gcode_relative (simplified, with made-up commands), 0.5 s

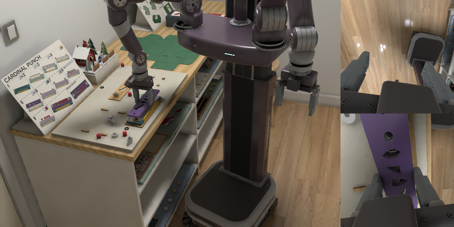R 281 -297 77, 0 1 -100, -26 97 1, 55. L 364 424 340, 0 0 -100, 0 -100 0, 94. Base. Camera 1393 782 1048, -63 -53 -56, -60 80 -7

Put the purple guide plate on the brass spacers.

T1 G91 G1 X0.4 Y0.2 Z-19.1 A0.0 B0.0 C0.0 S45.3
